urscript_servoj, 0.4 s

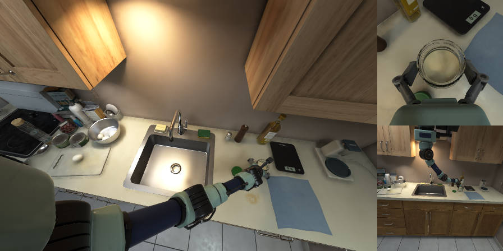R joints -33 36 42 17 -32 156, 566 409 72, 52 53 -67, 71 -70 0, 96. Torso joints 540. Base. Camera 188 74 825, -10 60 -79, 99 16 0
servoj([-0.5727, 0.6330, 0.7263, 0.3041, -0.5544, 2.7301])
rq_move(0)
set_torso([0.540])
set_base([0.000, 0.000, 0.0000])

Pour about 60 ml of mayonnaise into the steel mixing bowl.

servoj([-0.5730, 0.6572, 0.6782, 0.3152, -0.5380, 2.7203])
